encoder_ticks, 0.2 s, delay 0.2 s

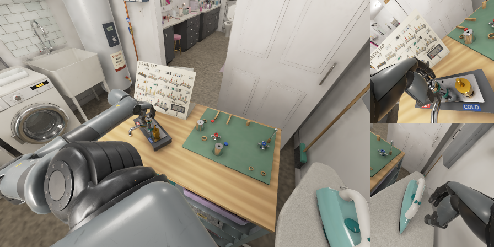R joints 12 46 -12 130 37 -87 30, 526 -238 1109, 0 0 -100, 98 18 0, 34, tips 17 21 123, 26 72 125, 6 72 125, -15 72 121. L joints -49 44 39 115 57 -51 8, 279 647 1003, 2 1 -100, -90 -44 -2, 42, tips 17 -18 123, 26 -75 124, 6 -78 124, -13 -40 64. Torso joints 789. Base. Head 54 45. Camera 98 65 1546, 42 57 -71, 81 -59 0
2186,2573,1909,3530,2465,1063,2387,34,17,21,123,26,72,125,6,72,125,-15,72,121,1495,2552,2491,3351,2692,1465,2139,42,17,-18,123,26,-75,124,6,-78,124,-13,-40,64,789,0,0,2048,2660,2561

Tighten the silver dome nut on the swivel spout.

2186,2573,1908,3529,2464,1064,2387,35,17,21,124,26,73,125,6,72,124,-15,72,121,1693,2434,2382,3373,2165,1131,2761,40,17,-18,123,26,-75,124,6,-76,124,-13,-40,66,789,0,0,2048,2661,2561
